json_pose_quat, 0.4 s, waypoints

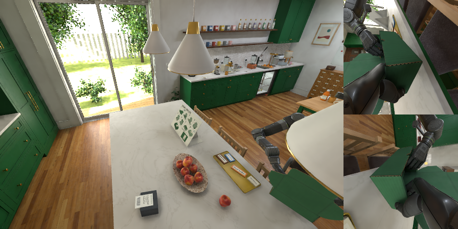R 588 -104 120, 65 5 -76, -8 100 0, 5, tips 16 35 124, 21 54 125, 4 55 126, -12 56 121, -27 52 109. L 570 112 97, 72 7 -69, -9 100 0, 5, tips 11 -36 123, 21 -56 124, 4 -55 126, -12 -55 121, -27 -57 109. Base. Camera 1480 -82 1042, -52 -67 -53, -78 62 -1
{"right": {"position": [0.588, -0.104, 0.120], "rotation": [0.345, -0.036, 0.938, 0.015], "gripper": 0.005, "thumb": [0.016, 0.035, 0.124], "index": [0.021, 0.054, 0.125], "middle": [0.004, 0.055, 0.126], "ring": [-0.012, 0.056, 0.121], "little": [-0.027, 0.052, 0.109]}, "left": {"position": [0.570, 0.112, 0.097], "rotation": [0.391, -0.043, 0.919, 0.018], "gripper": 0.005, "thumb": [0.011, -0.036, 0.123], "index": [0.021, -0.056, 0.124], "middle": [0.004, -0.055, 0.126], "ring": [-0.012, -0.055, 0.121], "little": [-0.027, -0.057, 0.109]}, "base": [0.000, 0.000, 0.000]}

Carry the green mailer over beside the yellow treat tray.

{"right": {"position": [0.588, -0.104, 0.121], "rotation": [0.343, -0.036, 0.939, 0.013], "gripper": 0.000, "thumb": [0.018, 0.054, 0.117], "index": [0.021, 0.047, 0.123], "middle": [0.004, 0.047, 0.122], "ring": [-0.012, 0.055, 0.121], "little": [-0.026, 0.052, 0.108]}, "left": {"position": [0.570, 0.111, 0.097], "rotation": [0.392, -0.044, 0.919, 0.018], "gripper": 0.001, "thumb": [0.013, -0.055, 0.116], "index": [0.020, -0.053, 0.123], "middle": [0.005, -0.045, 0.121], "ring": [-0.012, -0.053, 0.121]}, "base": [0.058, 0.076, 0.011]}
